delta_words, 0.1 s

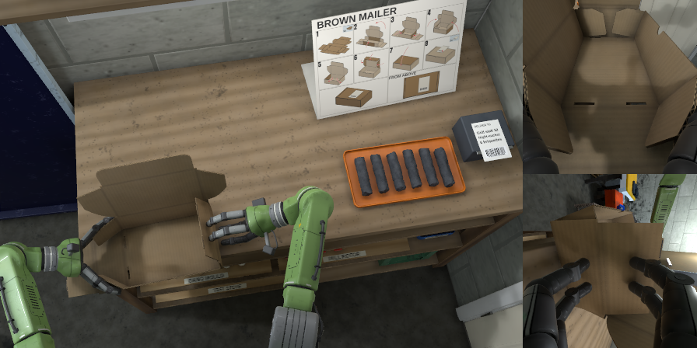R -113 1291 357, -91 37 -17, -37 -93 -7, 49, tips 18 -33 147, 18 32 146, -18 33 147, -18 -33 147. L -377 1353 314, 87 47 16, 18 0 -98, 126, tips 18 95 132, 18 -98 132, -18 -88 138, -18 88 138. Base. Camera 2204, -1 93 37, 100 1 0

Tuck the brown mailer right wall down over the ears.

R left 1 away 1 tipaway 0 open 1t500500500i500500500m500500500r500501500 L right 5 up 1 away 1 tipaway 0t500491506i500513506m500506502r500494502 B500500500
